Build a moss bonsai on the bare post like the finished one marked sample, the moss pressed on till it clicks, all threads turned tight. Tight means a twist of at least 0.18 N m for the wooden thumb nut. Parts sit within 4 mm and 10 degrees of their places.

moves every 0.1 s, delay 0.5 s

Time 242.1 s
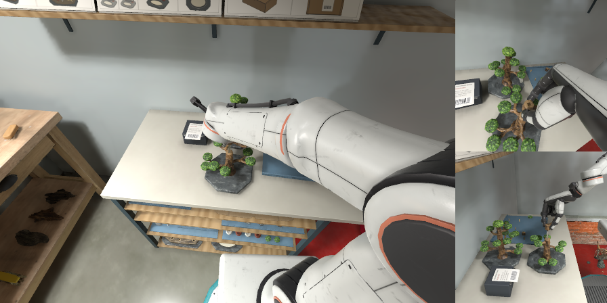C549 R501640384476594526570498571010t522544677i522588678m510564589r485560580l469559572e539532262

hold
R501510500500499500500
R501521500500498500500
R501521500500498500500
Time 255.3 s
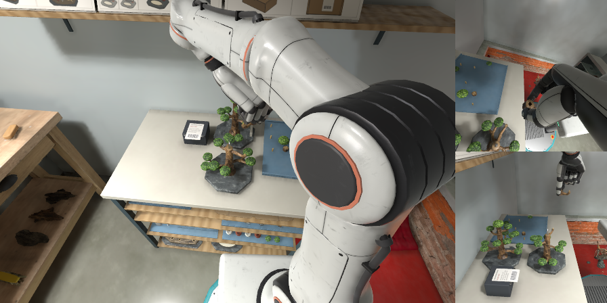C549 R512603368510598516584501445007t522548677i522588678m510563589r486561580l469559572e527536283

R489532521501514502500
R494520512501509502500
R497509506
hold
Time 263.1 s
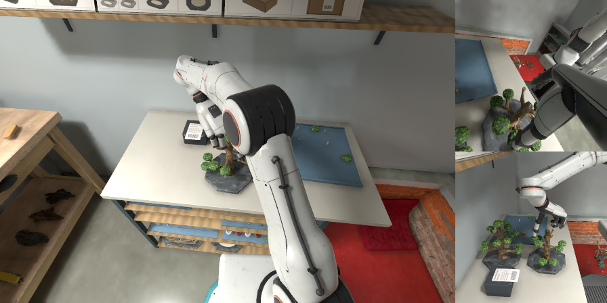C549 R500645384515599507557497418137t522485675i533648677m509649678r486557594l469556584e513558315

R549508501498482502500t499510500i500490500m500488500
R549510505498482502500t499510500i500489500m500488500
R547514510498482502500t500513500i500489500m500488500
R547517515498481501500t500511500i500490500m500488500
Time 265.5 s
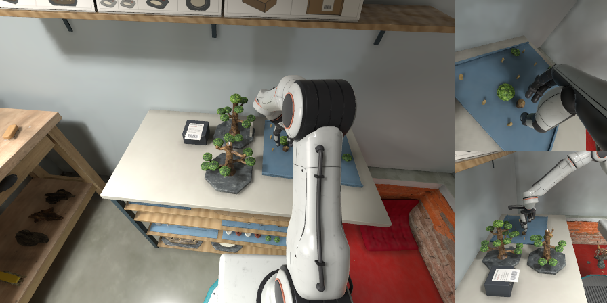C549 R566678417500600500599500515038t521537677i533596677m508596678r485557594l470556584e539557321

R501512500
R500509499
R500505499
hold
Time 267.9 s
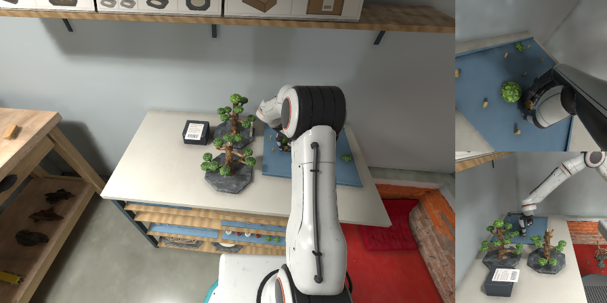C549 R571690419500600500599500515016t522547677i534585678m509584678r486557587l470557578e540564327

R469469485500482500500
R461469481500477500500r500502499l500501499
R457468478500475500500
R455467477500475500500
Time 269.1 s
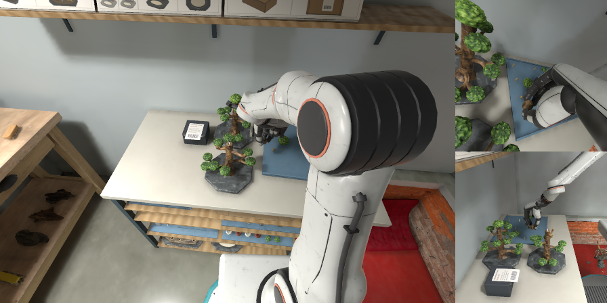C549 R533656401501600501562499579016t521547676i534585678m509584677r485561580l469560572e535536286

R472479486499484502500
R479484489499488502500
R486489494499492501500
R495495498499496501500
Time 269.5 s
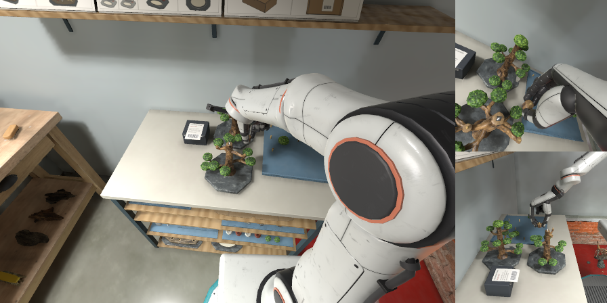C549 R515643391501600501530498595016t521547676i534585678m509584677r485561580l469560572e537533270

hold
R501499500
hold
R497499497500501502500
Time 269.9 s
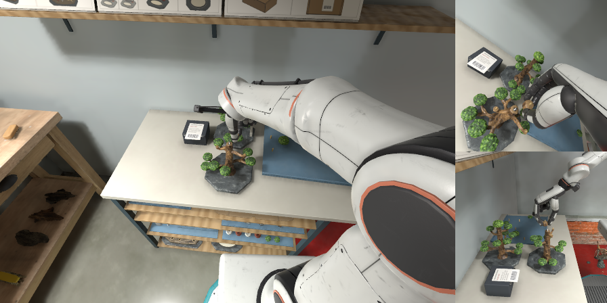C549 R505636386501600501511499599016t521547676i534585678m509584677r485561580l469560572e539532264

R490499492501500503500
R489500491502500502500
R495502494
R500504498
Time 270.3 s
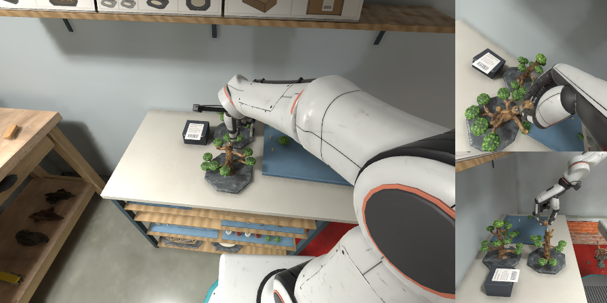C549 R505636386500600500510500599016t521547676i534585678m509584677r485561580l469560572e539532264

R501505500
R501506500
R501506499
R501505499
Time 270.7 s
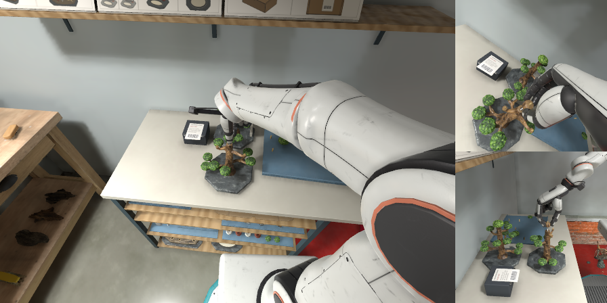C549 R501636384498600502511498599016t521547676i534585678m509584677r485561580l469560572e540532262

R501504499
R501504499
R500503500
R501502500
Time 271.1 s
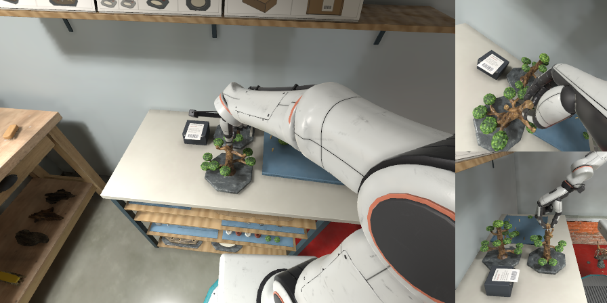C549 R501639384497600502511498599016t521547676i534585678m509584677r485561580l469560572e539532263

hold
R501500499
hold
hold
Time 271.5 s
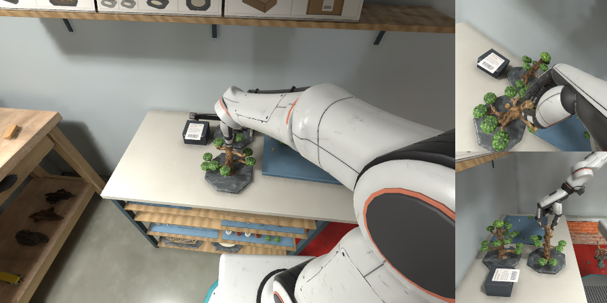C549 R501641384497600502511498599016t521547676i534585678m509583677r485561580l469560572e539532264

R501500499500507500500t501511497m500495499
R501500499500516500500
R500500499500527500500m500496499
R500500499500537500500t500510497
R500500499500543500500
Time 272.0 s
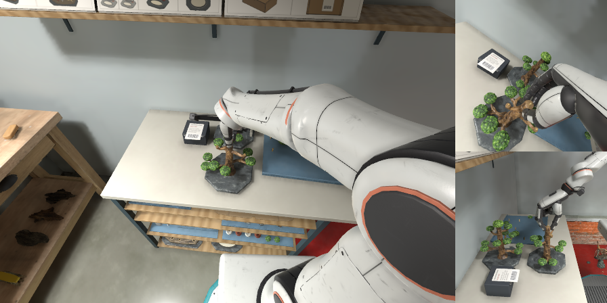C549 R501641384497600502511498599016t521547676i534585678m509583677r485561580l469560572e539532264

R500500500499545500500i499494498
R499500500498549499500
R499500500498550499500
R500500500499550500500
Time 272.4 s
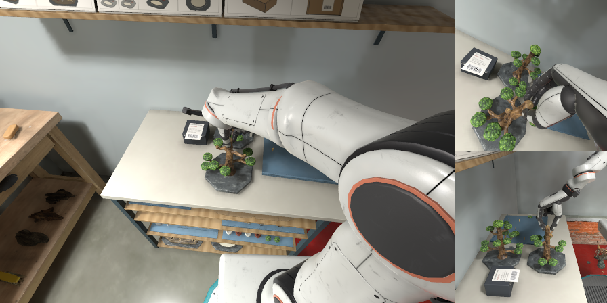C549 R501641384497600503548498588016t522547676i534585678m509583678r485561580l469560572e536533269

R500500500499552500500
R500500501498552500500
R500500501498552501500
R501500501499552501500
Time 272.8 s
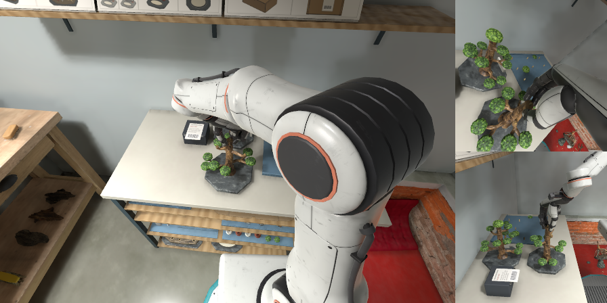C549 R501641384500600504594499534016t521547676i534584678m509583678r485561580l469560572e524538286

R501500501499552501500t502510497
R501500501500552501500
R502500501500552502500
R502500501500550502500
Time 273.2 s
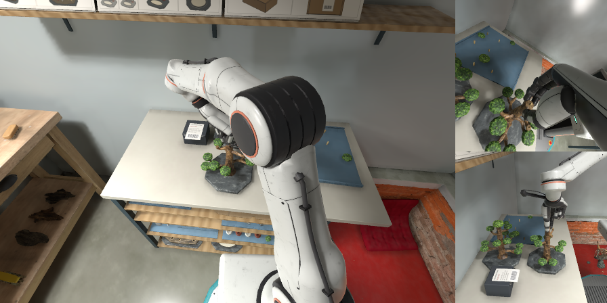C549 R500641384503600503590499456016t520547676i534585678m509584678r485561580l469560572e515550306

R502500501500547502500
R502499500500539502500
R502499500501530502500
R502499500501519502500
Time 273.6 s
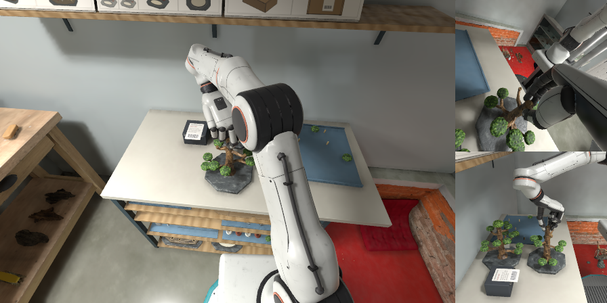C549 R500641384504600500530499405016t521547676i534585678m509584678r485561580l469560572e519560320

R502499500501508502500t503510498i498494498
hold
hold
hold
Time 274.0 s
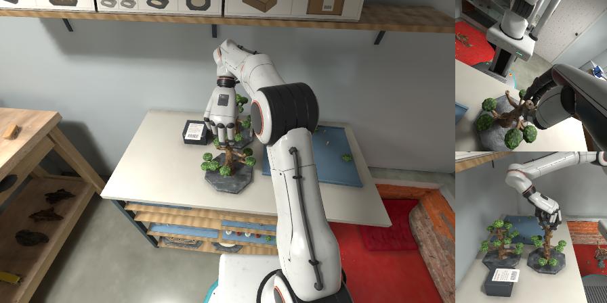C549 R500641384504600497471498404016t521547676i534585678m509584678r485561580l469560572e527559321

R501500499501499501500t501505499i499496499m500498499
R501500499501496500500t500499500i500499500m500499500
R501499499500487500500i500501500m500501500
R501500500500478500500t500498500i500502500m500502500
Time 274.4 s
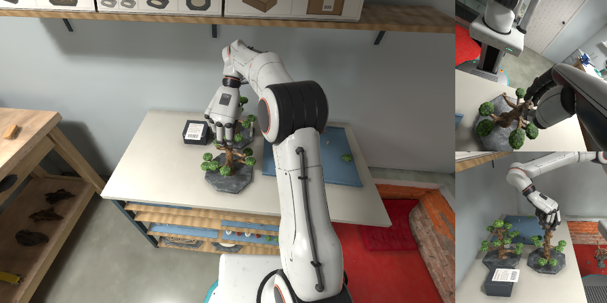C549 R500641385502600497464498407016t522547676i534585678m509584678r485561580l469560572e528558321

R501500499500468500500t500498500i500502500m500503500
R500500499500460500500t500497500i500502500m500503500
R500500498500452500500t500496500i500505500m500507500r500497504l501497503
R500500498500448499500t500496500m500507499r501495505l500498504
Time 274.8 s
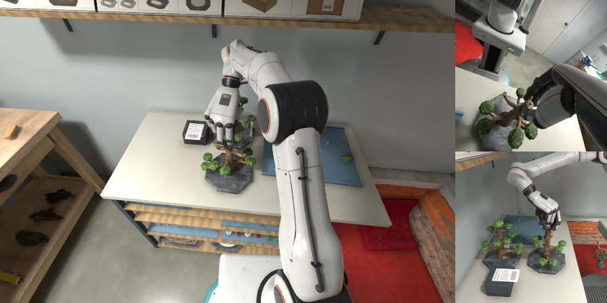C549 R500641385502600498473499404019t522546677i534586678m509584678r485561580l469560572e527559321

R499499497501447499500i500503500r500498508l501497508
R500498498501447499500m500501500r500499505l500500505
R501498498500447499500m500499500r500500504l501499503
R500498498500447499500m500498500r500500503l501500502
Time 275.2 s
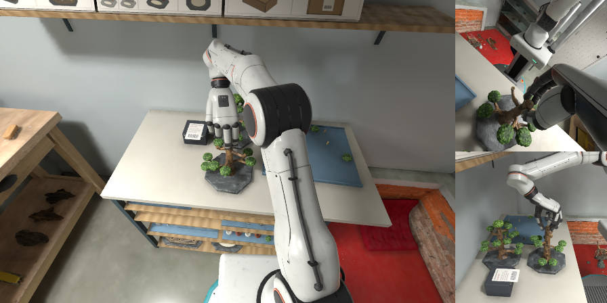C549 R500641385501600500530500405026t522543677i534590678m509590678r485560580l469559573e520559319

R500498497501447499500r500500503l501500502
R500498497501447499500r500500503l500500502
R501497497500448499500r500500503l500500503
R501498498500450500500r500500503
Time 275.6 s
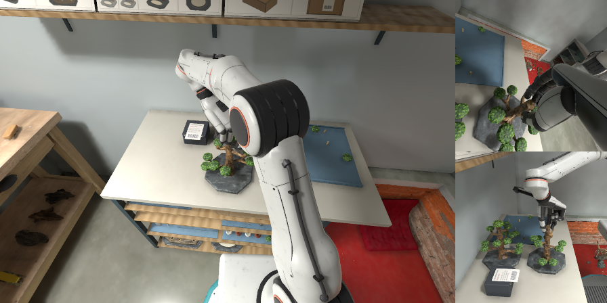C549 R500642385500600501590501456032t521540677i534593678m509594678r486557588l469557580e516550307

R501498498501451501500
R501498497501452501500l501499501
R501497497501457500500
R501498498502466500500
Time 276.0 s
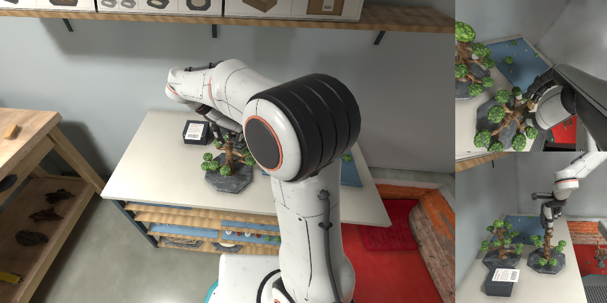C549 R500642384500600500594500535032t521540677i534593678m509593678r486557592l469556583e523539288

R501498499502478501500
R502498499501491501500
hold
hold
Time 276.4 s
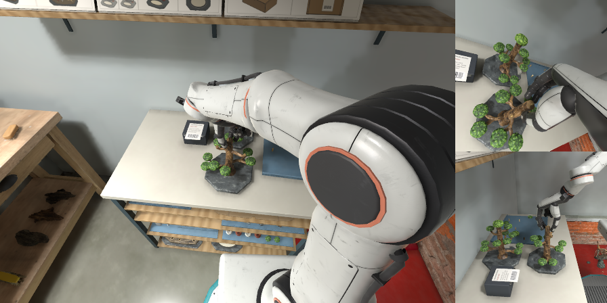C549 R500642384500600499549501587032t521540677i534593678m509593678r486557594l470555585e534533272

R501499499501502501500t500503500i500495500m500497500
R502499499500502501500t500505500i500494500m500496500
R502500499500503500500i500493499m500496500
R501500499500504500500t500504500i500493499m500496500
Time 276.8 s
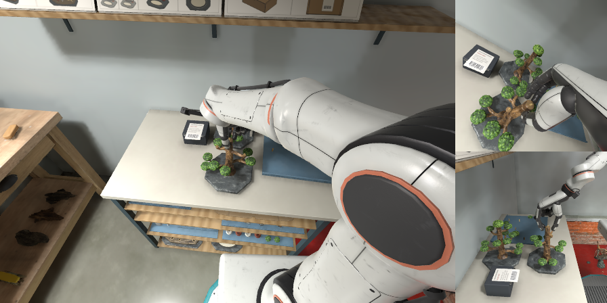C549 R500641384500600500530500595032t521540677i534593678m509593678r486557594l470555585e537532268

R500499499500504500500t500504500i499498500m500496500
R501499499500508500500t500504500i499499500m500496500
R501500499500524500500t500499500m500495501
R500500500499540500500t500502499i500497499m500499500
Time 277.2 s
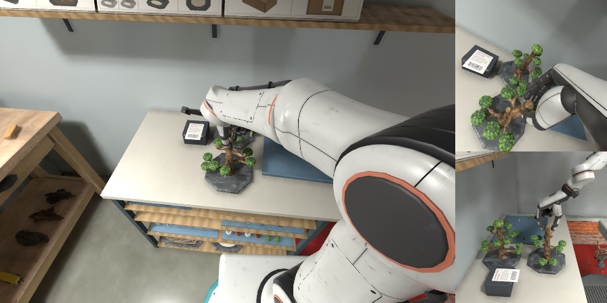C549 R501641384499600500533500594023t522544677i534588678m509589678r486557594l470555585e537532268

R499500501499547499500t501506499i499495499m500499499r500500499l500500499
R499501500499549499500t502511497i499494498m500498497r500500496l501500496
R500501500499549499500t502512497m500496498
R501501500499549500500m500496498r500500496l501501496
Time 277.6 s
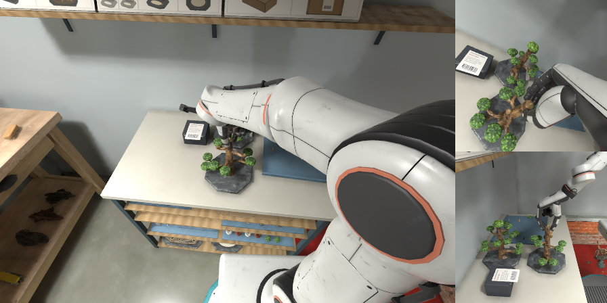C549 R501641384499600501551500586020t521546677i534587679m509585678r486557594l470555585e534533271

R501500501499549500500i499495499r500500496l501501496
R501500501498549500500r500500496
R501500501498549500500r500501496l500501497
R502500501499549501500r500501496l500501497
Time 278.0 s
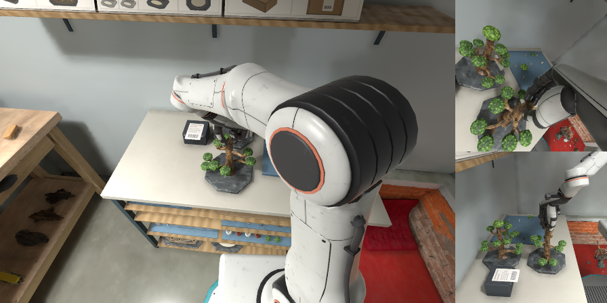C549 R500641384499600501596500530017t521547677i534585678m509585677r486557591l470555582e523539288

R502501500499549501500
R502500500499549501500r500501496l500501497
R502500500500549501500
R503500500500548502500
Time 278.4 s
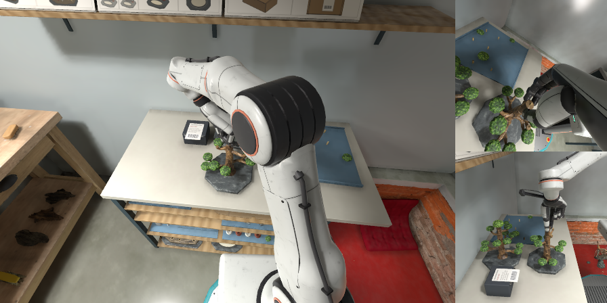C549 R500641384501600501590500456017t521547676i534585678m509585677r486557586l470557577e516550306

R503500500500546502500i499494498r499502498l500501498
R503500500500542502500
R502499499500533502500
R502499499501523502500r499502499
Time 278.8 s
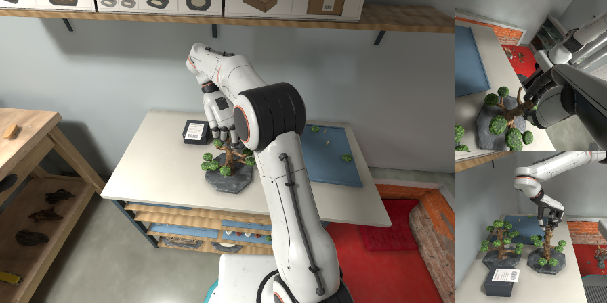C549 R500641384502600501527500404017t521547676i534585678m509585677r486558581l469558574e519558318

R502499499501512502500
hold
hold
R501500499501498501500t503507498i499496499m500497499
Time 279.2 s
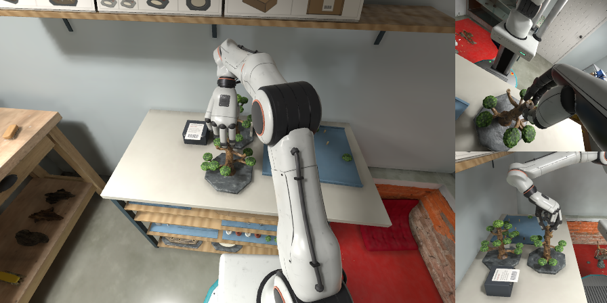C549 R500641385502600499474500403017t520547676i534585678m509585677r486560580l469559572e527558320

R501500499501496500500t501502500i500499500m500499500
R501499500500488500500t500499500i500501500m500501500
R501500500500478500500t499499500i500501500
R501500499500467500500t499498500i500502500m500502500
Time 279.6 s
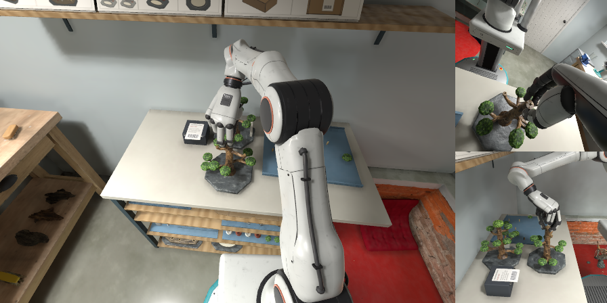C549 R501641384500600500464500407017t520548676i534585678m509585677r485561579l469559572e529556319

R501500499500459499500t500497500i500502500m500503500
R500500499500453499500t500495500i500506500m500506500r500499502l500499502
R500500499500449499500t501496500m500506500
R499499498500447498500i499503500m500504500r500497508l501497508
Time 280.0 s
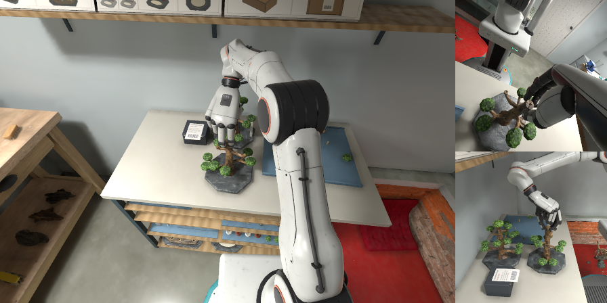C549 R501641385499600500482500402019t521546677i534587679m509587678r485561579l469559572e526558320

R500499498500447498500m500501500r500498506l501498505
R500498498501447499500m500499500l501498508
R500498498501447499500t500499500r500500503l501499506
R500498497501446499500r500500503
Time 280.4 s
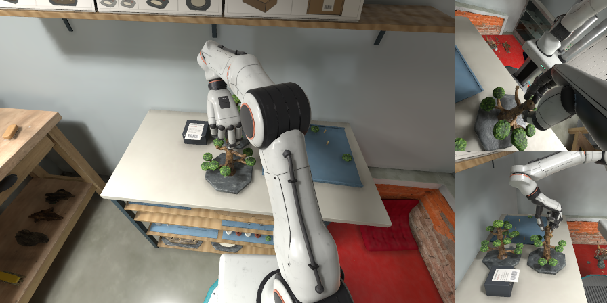C549 R501641385498600500549501413029t520542677i534592679m509592678r485560581l468558573e519557317

R501498497501446499500r500500503
R501497497501449499500r500500503
R501498497501450500500r500500503
R501498498502450500500
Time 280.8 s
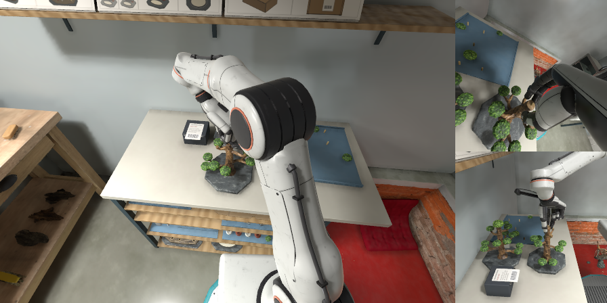C549 R500642385499600500597501475031t521541677i533593679m509593678r485558588l469555582e517547302

R502498497502452501500r500499502
R501498497501457501500
R502498498501467501500
R502498499502479501500
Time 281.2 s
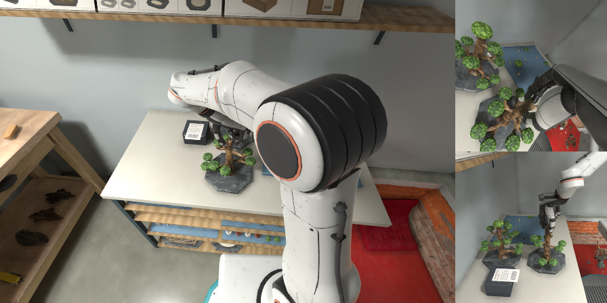C549 R500642384500600499580501560031t521540677i533592678m509593678r486558592l469555584e526536283

hold
hold
hold
Rt500501500i500498499
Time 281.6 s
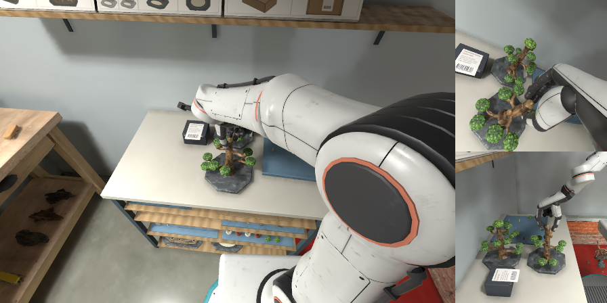C549 R500642384501600499536501593031t521540677i533592678m509593678r486557594l470555584e536533269

R500499500500501500500t500505500i500493499m500495500
R500499500500502500500i500494500
R501500500500502500500t500505500m500495500
R501500499500503500500t500504500i500501500m500495500
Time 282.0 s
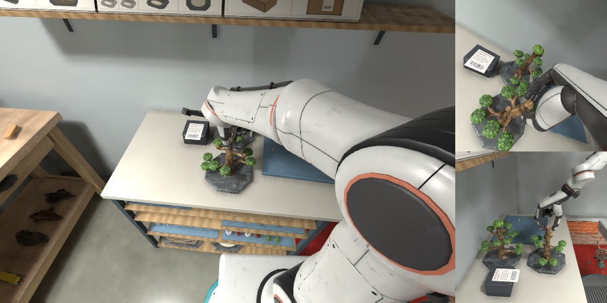C549 R501641384500600500529500596031t521540677i533592678m509593678r486557594l470555584e537532267

R501499499500505500500t500504500m500495500
R501499499500508500500t500499500m500495500
R501500499500524500500t501503499i500497499m500499499
R500500500500540500500t501507498i500495499m500498498r500501497l501501498
R499500501499548500500t502512497i499493499m500497498r500500496l501501496
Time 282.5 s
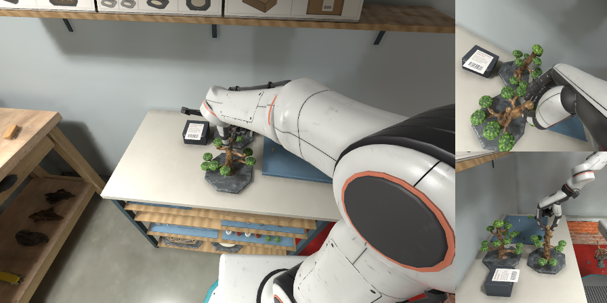C549 R501642384500600500532500595021t521545677i534587678m509588678r486557594l470555584e536532268

R499500501499550500500t502511497i499495499r500500496
R499500501499549499500t503511497r500500496l501501496
R500500501499550499500r500500496l501501496
R500500502499549500500m500496498r500501496
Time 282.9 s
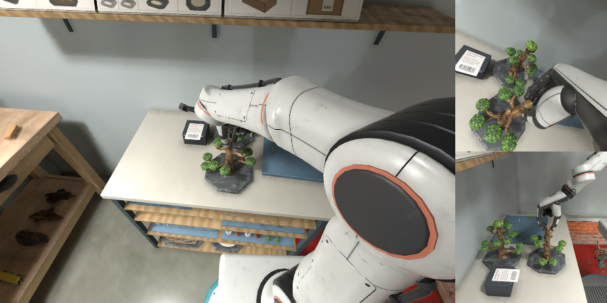C549 R501641384499600501556500583020t521546677i534588678m509585678r486557594l470555584e532534274

R501500502498549500500r500501496l500501497
R502500502498550500500r500501496l500501497
R502500502499550501500
R502500501500549501500t504510498r500501496l500501497
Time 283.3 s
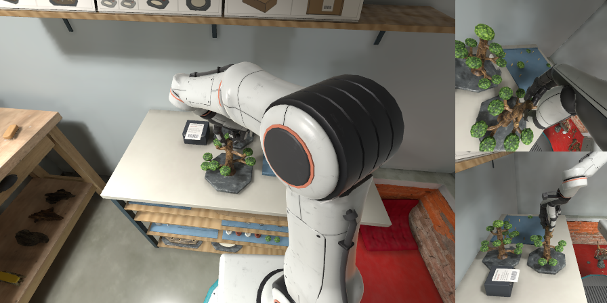C549 R500641384499600501598500521018t520547676i534586678m509585678r486557588l470557579e520541293

R503500501500550501500
R503500501499549501500
R503500500499549502500i499495499r499502499l500501499
R504500500500547502500
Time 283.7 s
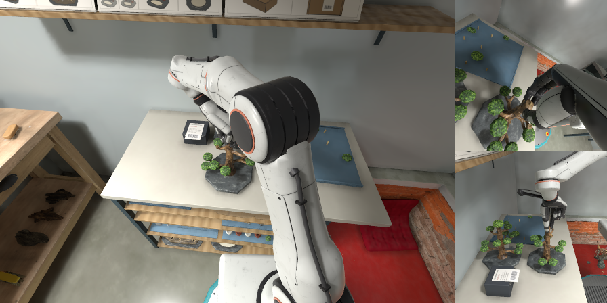C549 R500641384501600501586500449018t520547676i534586678m509586678r486558583l469558575e516552310

R504499499501542502500
R503499499501533501500
R503499499500523502500
R503499499500512502500
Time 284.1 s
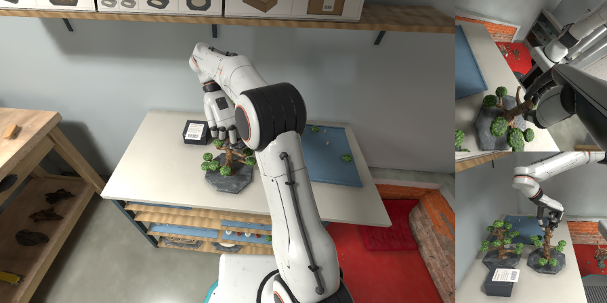C549 R500641384501600500518500402018t520547677i534587678m509585677r486559580l469559573e521559320

hold
R502499499501501501500
hold
hold
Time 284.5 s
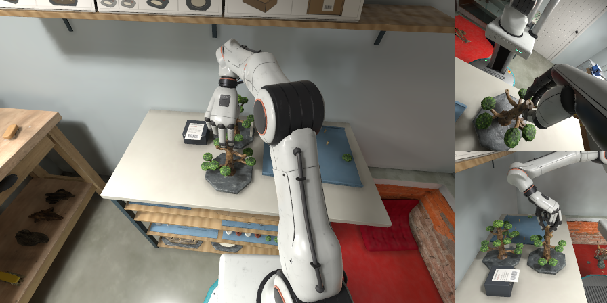C549 R500641385502600500471500404018t520547677i534586678m509585677r486560580l469560572e528557320

R502499499501498500500t503508498i499496499m500497499r500501499
R502499499500495500500t501503500i500499500m500499500
R502500499500488501500t500499500i500501500m500501500r500499500
R502500499500479500500t500499500i500501500r500499500
